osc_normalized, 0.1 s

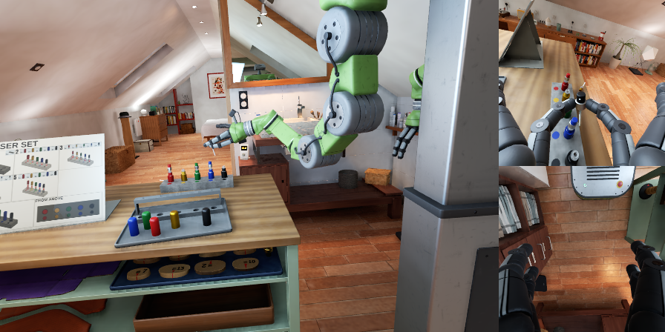R 356 -155 128, 0 0 -100, 0 100 0, 126, tips 18 -74 147, 18 74 147, -18 74 147, -18 -74 147. L 532 582 197, 23 94 -24, 96 -17 23, 126, tips 18 98 132, 18 -101 130, -18 -15 148, -18 13 148. Base. Camera -585 448 369, 97 -1 -25, -3 -100 -7

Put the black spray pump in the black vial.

[0.002, -0.002, -0.001, 0.000, 0.000, 0.000, -1.00, 0.000, 0.000, 0.000, 0.000, 0.000, 0.000, 0.000, 0.000, 0.000, 0.000, 0.000, 0.000, 0.016, -0.075, -0.037, 0.085, 0.077, -0.012, -1.00, 0.000, 0.000, 0.000, 0.000, 0.000, 0.000, 0.000, 0.000, 0.000, 0.000, 0.000, 0.000, 0.000, 0.000, 0.000]
